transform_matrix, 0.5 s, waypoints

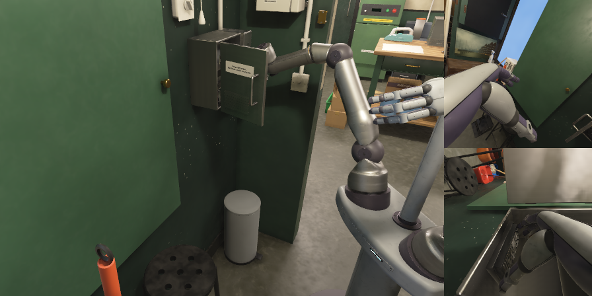R 510 -601 1122, 62 -43 -66, 63 78 7, 106, tips 16 -15 134, 29 120 133, 6 113 137, -17 110 134. L 262 75 1315, 48 -76 -44, -86 -50 -9, 106, tips 17 12 136, 28 -115 137, 6 -116 138, -18 -116 134. Camera 760 614 1563, -18 -84 -51, -98 21 0
right matrix: -0.480 0.625 0.615 0.510 0.456 0.777 -0.434 -0.601 -0.749 0.072 -0.658 1.122; gripper: 0.106; thumb: 0.016 -0.015 0.134; index: 0.029 0.120 0.133; middle: 0.006 0.113 0.137; ring: -0.017 0.110 0.134
left matrix: 0.151 -0.863 0.482 0.262 -0.428 -0.496 -0.756 0.075 0.891 -0.092 -0.444 1.315; gripper: 0.106; thumb: 0.017 0.012 0.136; index: 0.028 -0.115 0.137; middle: 0.006 -0.116 0.138; ring: -0.018 -0.116 0.134

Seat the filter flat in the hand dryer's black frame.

right matrix: -0.480 0.625 0.616 0.440 0.455 0.777 -0.435 -0.543 -0.750 0.071 -0.657 1.146; thumb: 0.016 -0.021 0.132; index: 0.030 0.122 0.133; middle: 0.005 0.122 0.135; ring: -0.018 0.122 0.131
left matrix: 0.151 -0.863 0.482 0.262 -0.427 -0.497 -0.756 0.075 0.892 -0.092 -0.444 1.315
